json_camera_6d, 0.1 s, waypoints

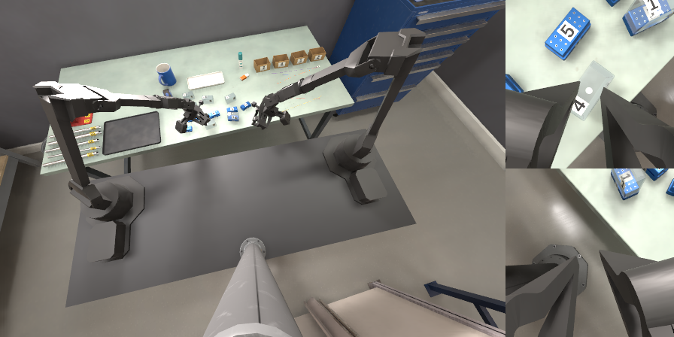R 8 -218 789, -46 22 86, 20 -92 34, 20. L -235 -252 864, 29 4 96, 73 63 -25, 21. Camera 779, 0 -36 -93
{"right": {"position": [0.008, -0.218, 0.789], "rotation": [-0.865, -0.333, -0.376, 0.204, -0.917, 0.342], "gripper": 0.020}, "left": {"position": [-0.235, -0.252, 0.864], "rotation": [0.614, -0.774, -0.154, 0.735, 0.632, -0.247], "gripper": 0.021}}

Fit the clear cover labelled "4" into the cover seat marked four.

{"right": {"position": [0.007, -0.218, 0.790], "rotation": [-0.865, -0.331, -0.377, 0.203, -0.918, 0.342], "gripper": 0.020}, "left": {"position": [-0.235, -0.248, 0.873], "rotation": [0.619, -0.770, -0.154, 0.731, 0.636, -0.247], "gripper": 0.020}}
